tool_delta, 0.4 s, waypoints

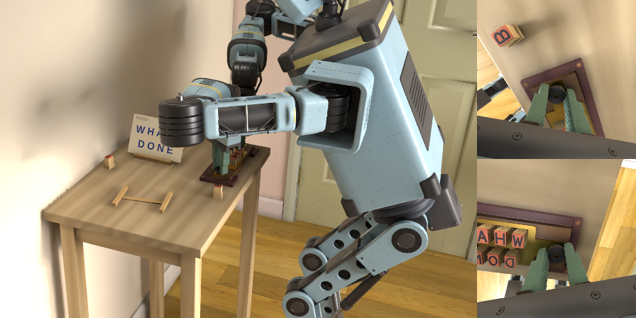R 48 825 1693, 0 100 0, -5 0 100, 24. L -10 825 1520, -1 100 1, -60 -1 80, 23. Base. Camera 863, 2 46 89, 100 -5 0

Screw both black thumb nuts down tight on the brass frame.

R500500500500500512490 L500500500500500512490 B500500500
